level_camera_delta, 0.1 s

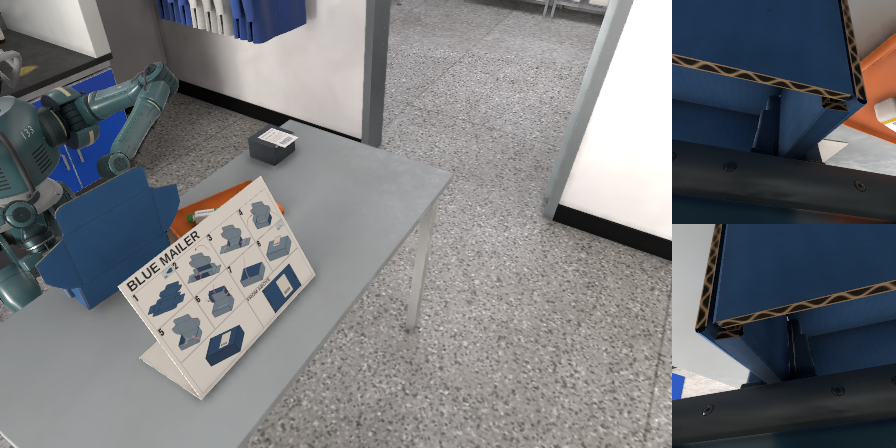R -619 889 787, 38 88 -30, 61 0 79, 9. L -478 890 975, 37 89 -28, 61 0 80, 9. Base. Camera 964, 0 66 76, 100 0 0

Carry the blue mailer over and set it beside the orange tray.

R497537497500501500498 L496537497500500500498 B500500500
